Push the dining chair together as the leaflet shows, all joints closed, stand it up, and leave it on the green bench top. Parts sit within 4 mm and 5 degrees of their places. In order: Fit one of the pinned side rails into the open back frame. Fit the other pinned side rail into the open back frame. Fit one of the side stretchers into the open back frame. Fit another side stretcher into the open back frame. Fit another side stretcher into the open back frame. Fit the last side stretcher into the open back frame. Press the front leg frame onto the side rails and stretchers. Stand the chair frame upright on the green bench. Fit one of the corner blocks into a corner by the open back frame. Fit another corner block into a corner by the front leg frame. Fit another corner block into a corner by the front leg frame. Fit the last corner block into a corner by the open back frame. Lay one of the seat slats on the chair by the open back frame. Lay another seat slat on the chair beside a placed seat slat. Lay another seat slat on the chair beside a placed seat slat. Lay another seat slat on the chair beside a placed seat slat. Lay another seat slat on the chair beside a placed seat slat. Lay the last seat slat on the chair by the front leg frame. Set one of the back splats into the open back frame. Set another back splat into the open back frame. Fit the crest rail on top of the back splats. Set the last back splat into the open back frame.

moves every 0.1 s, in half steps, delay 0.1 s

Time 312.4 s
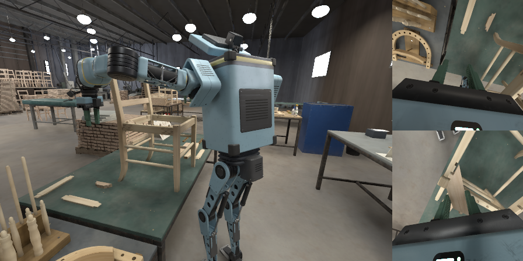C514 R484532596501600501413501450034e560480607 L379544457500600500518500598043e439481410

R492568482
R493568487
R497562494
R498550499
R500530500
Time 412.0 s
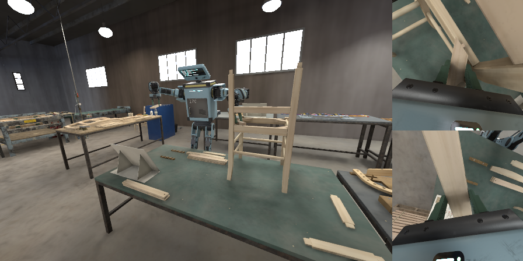C515 R388539661500600501600500507052e371493736 L576565526514586452404499470034e612513616

L498506501
L496506499500500500500
L500500500
hold
hold
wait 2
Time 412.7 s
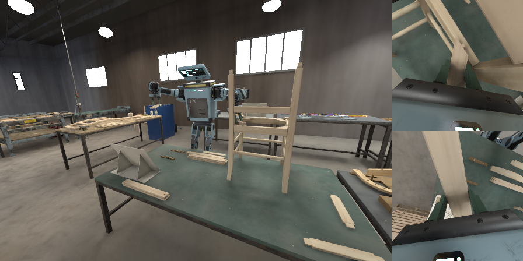C515 R388539661500600501600500507052e371493736 L576565526515586452405499470034e612513616

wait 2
R500500500 L500504500
L500508500498500499500
L500512500
L500500500500500500500
R501498498 L501500498500500500500
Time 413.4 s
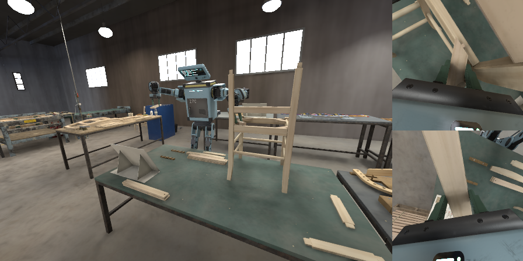C515 R388539661500600501600500507052e371493736 L576565526515586451405499470034e612513616

hold
hold
hold
hold
L500498500498500499500
L500488500
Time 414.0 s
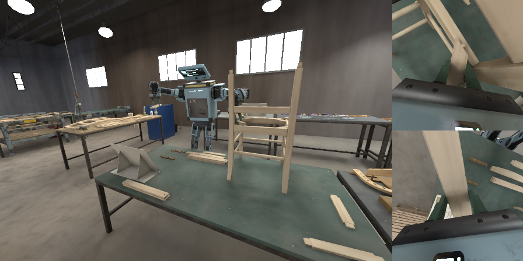C515 R388539661500600501600500507052e371492736 L576565526515586451405499470034e612513616

L502480501
L500482500
hold
L500500500
hold
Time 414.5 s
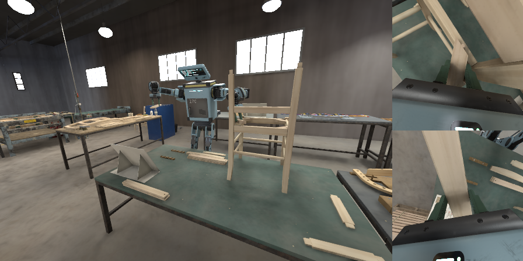C515 R388539661500600501600500507052e371492736 L576562526515585450405499470034e612512616

L500500500498500499500
L500502500492500498500
L502506499487498496500
L502508499
L500510500496500499500
L500510500
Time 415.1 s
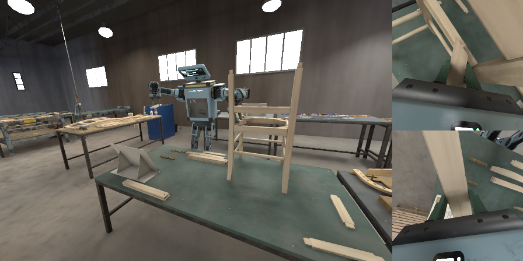C515 R388539661500600501600500507052e371492736 L576563526517582445405499469034e613513617

L500512500
L500510500
L500508500
L500508500
L500506500
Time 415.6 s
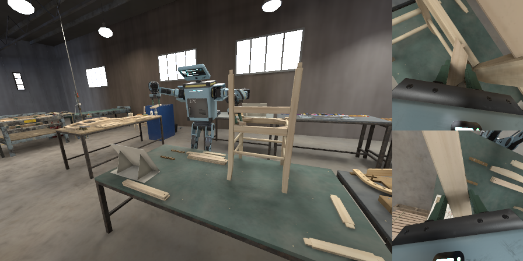C515 R388539661500600501600500507052e371492736 L576566526517582445405499470034e613514617

L500508500
L500508500
L500512500
L500510500
L500510500
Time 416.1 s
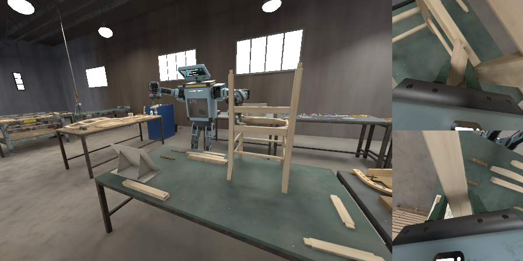C515 R388539661500600501600500507052e371492736 L576568526517582445405499470034e613515617

L500510500
L500512500
L500514500
L500510500
hold
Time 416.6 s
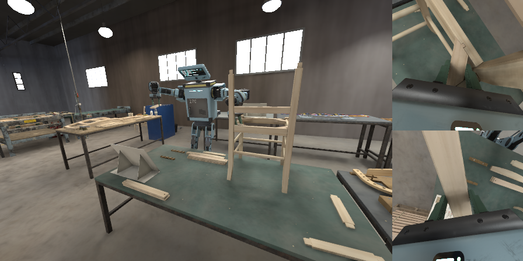C515 R388539661500600501600500507052e371493736 L576571526517582445405499470034e613515617

hold
L500502500500498500510
L500502500500498500509
hold
hold
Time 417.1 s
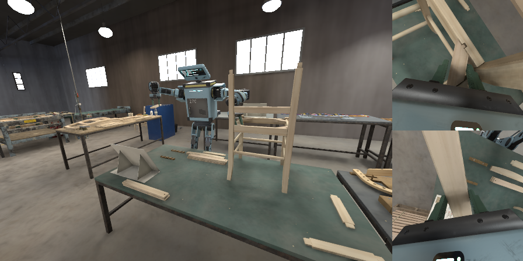C515 R388539661500600501600500507052e371493736 L576571526517582445405499469043e613516617

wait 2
L498498499
L498492499
L497482497
L498470499
L500466500
